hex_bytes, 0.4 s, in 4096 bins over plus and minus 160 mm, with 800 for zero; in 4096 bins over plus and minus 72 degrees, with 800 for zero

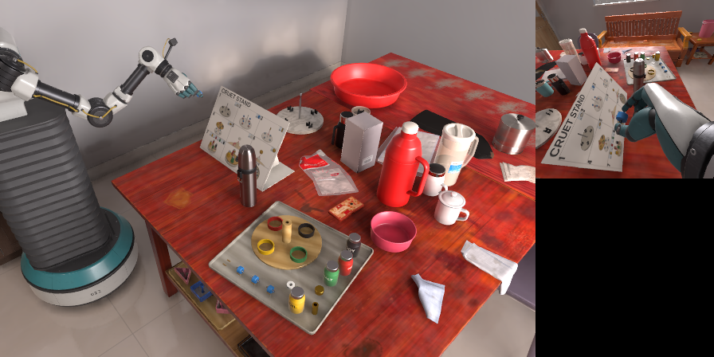R -278 796 1491, 56 76 33, 50 0 -86, 16, tips 15 26 125, 15 69 126, 6 45 65, -10 42 58, -22 41 52. Base. Camera 1124, 0 64 77, 100 0 0

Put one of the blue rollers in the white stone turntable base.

81581E8548027FC802FD3800800800800800800800800800800800800800800800B36667800
